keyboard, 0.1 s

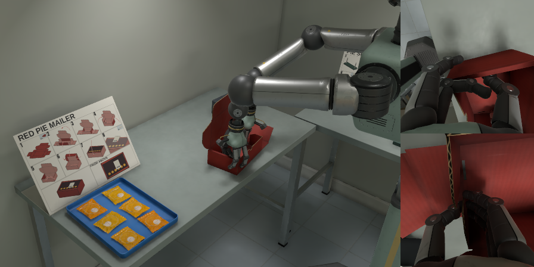R 215 1032 1635, -8 100 5, -55 0 -83, 0, tips 0 -12 143, 23 1 144, 0 3 145, -23 4 147. L 150 1001 1424, -5 100 -5, -61 1 79, 0, tips 0 33 145, 23 -16 147, 0 24 96, -23 -33 147. Base. Camera 1051, 1 52 85, 100 -2 0

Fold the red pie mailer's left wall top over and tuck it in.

-
